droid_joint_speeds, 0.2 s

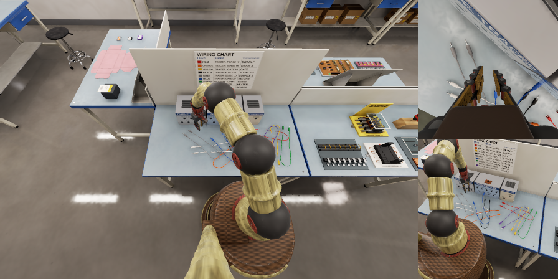R joints -23 49 32 64 0 35 -19, 653 266 94, 0 0 -100, 67 -74 0, 26. Torso joints 413. Base. Head 0 63. Camera 44 196 1084, 45 0 -90, 0 -100 0

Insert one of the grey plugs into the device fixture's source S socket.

[-0.27, 0.25, -0.15, -0.28, -0.05, 0.19, -0.45, 0.80, 0.000, 0.000, 0.000, 0.00, 0.00, 0.00]
